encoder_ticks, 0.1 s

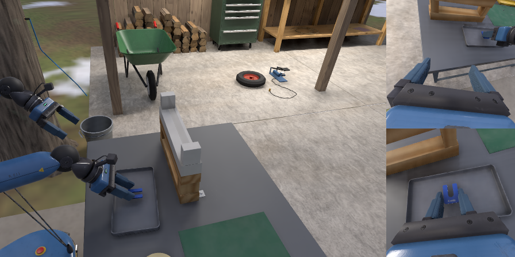R joints -15 -6 95 -20 -48 -152, 544 -148 904, 71 -7 -70, -9 -100 0, 37. L joints -8 -38 129 17 -43 163, 365 129 988, 71 -31 -63, -34 -94 7, 94. Torso joints 802. Base. Camera 546 -767 1578, 25 77 -58, 96 -28 4
1876,1982,3132,1823,1504,320,37,1956,1621,3520,2243,1554,3900,94,802,0,0,2048

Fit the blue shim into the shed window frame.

1847,1981,3204,1805,1424,329,26,1957,1621,3520,2244,1554,3899,94,802,0,0,2048
